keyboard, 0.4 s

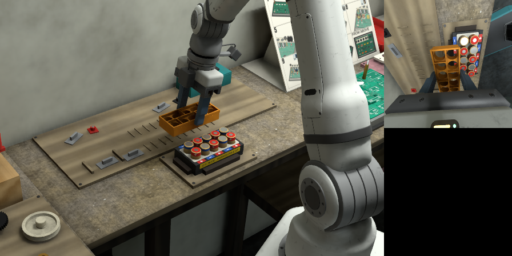R 34 751 1164, -15 98 -10, 61 1 -79, 56. Camera 848, 3 56 83, 100 -5 0

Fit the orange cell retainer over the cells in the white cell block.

> d40 f9 s29 x11
